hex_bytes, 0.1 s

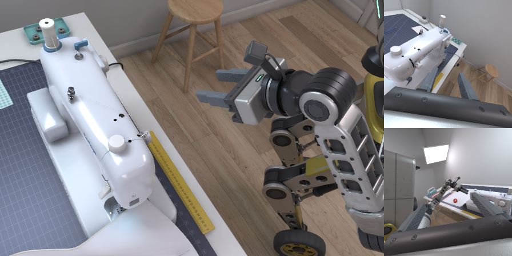R 347 242 835, -26 7 -96, -96 -1 26, 110. L 85 456 442, -64 54 55, 59 -11 80, 49. Camera 787, 8 79 60, 99 -10 0

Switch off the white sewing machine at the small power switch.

8008008008008008000007A680691B80A7D581FB36
